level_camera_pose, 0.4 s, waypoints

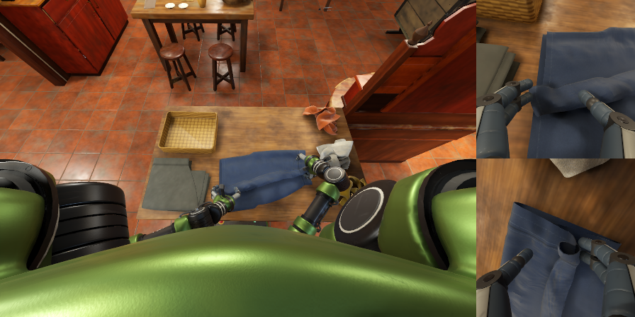R 332 762 296, 0 96 29, 48 26 -84, 70, tips 0 -44 146, 12 43 147, -12 43 147. L -57 756 177, 0 75 66, 100 0 1, 70, tips 0 44 145, 12 -43 147, -12 -43 147. Base. Head 0 66. Camera 1608, 0 91 41, 100 0 0
R583691324500596529548526416070t500500500i500500500m500500500 L486689294500575566600500501070t500500500i500500500m500500500 B500500500 E500500

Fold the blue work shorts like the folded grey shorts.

R584685308500600506548505412070i500501500m500501500 L486684281500597525600500499070m500499500 E501500
